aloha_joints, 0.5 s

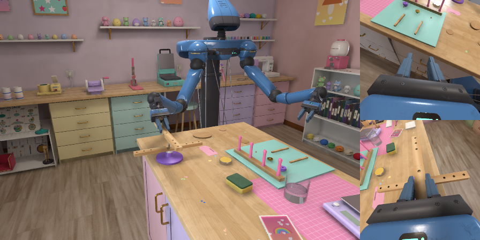R joints 50 42 77 42 -77 136, 630 -652 150, 85 0 -53, 0 -100 0, 29. L joints 13 48 64 55 -99 110, 724 178 129, 25 -77 -59, -95 -31 0, 40. Torso joints 511. Base. Camera 1727 -978 594, -89 33 -33, 35 94 -1
[0.225, 0.836, 1.109, 0.953, -1.720, 1.927, 0.43, 0.881, 0.729, 1.340, 0.735, -1.346, 2.376, 0.31, 0.511, 0.000, 0.000, 0.000]

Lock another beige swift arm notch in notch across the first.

[0.225, 0.836, 1.109, 0.953, -1.720, 1.927, 0.43, 0.874, 0.710, 1.337, 0.735, -1.324, 2.365, 0.01, 0.511, 0.000, 0.000, 0.000]
